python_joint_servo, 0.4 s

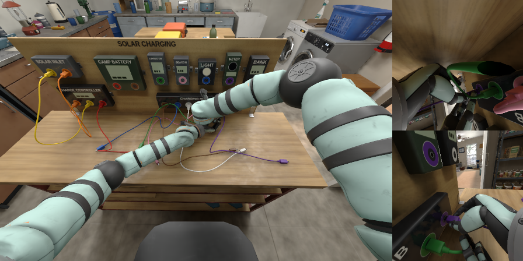R joints 110 23 -121 80 -149 101 -12, 634 -127 92, 78 -3 -62, -4 -100 1, 3, tips 12 29 104, 13 51 105, 6 38 53. L joints 53 19 -55 74 50 -5 -154, 604 -103 67, 70 -56 43, 1 62 79, 13, tips 13 -21 105, 13 -57 105, 5 -36 62. Torso joints 243. Base. Head 0 42. Camera 140 0 505, 65 0 -76, 0 -100 0
right.servo_j([1.922, 0.402, -2.118, 1.399, -2.593, 1.760, -0.212])
right.gripper.move(0.003)
right.move_thumb(0.012, 0.029, 0.104)
right.move_index(0.013, 0.051, 0.105)
right.move_middle(0.006, 0.038, 0.053)
left.servo_j([0.925, 0.324, -0.961, 1.296, 0.881, -0.091, -2.692])
left.gripper.move(0.013)
left.move_thumb(0.013, -0.021, 0.105)
left.move_index(0.013, -0.057, 0.105)
left.move_middle(0.005, -0.036, 0.062)
torso.move(0.243)
base.move(0.000, 0.000, 0.000)
head.move(0.001, 0.741)

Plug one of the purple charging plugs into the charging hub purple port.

right.servo_j([1.918, 0.399, -2.118, 1.387, -2.594, 1.755, -0.216])
right.gripper.move(0.000)
right.move_thumb(0.015, 0.053, 0.093)
right.move_index(0.018, 0.027, 0.093)
right.move_middle(0.006, 0.037, 0.054)
left.servo_j([0.970, 0.279, -0.946, 1.251, 0.879, -0.120, -2.669])
left.gripper.move(0.002)
left.move_thumb(0.013, -0.029, 0.104)
left.move_index(0.013, -0.050, 0.106)
